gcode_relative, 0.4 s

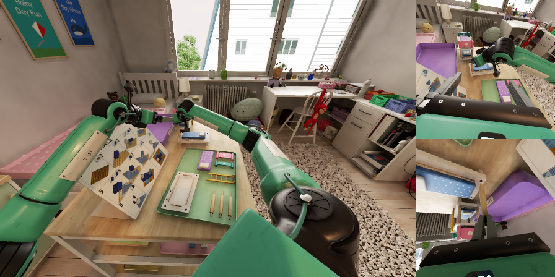R 803 -481 170, 69 -14 -71, 20 98 -1, 7. L 656 -298 320, 33 -82 -47, -93 -37 0, 110. Base. Head -45 34. Camera 108 -55 581, 59 -59 -55, -71 -71 0

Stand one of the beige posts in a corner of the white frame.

T1 G91 G1 X0.6 Y-0.3 Z-0.3 A-0.2 B-0.2 C0.0 S0.3
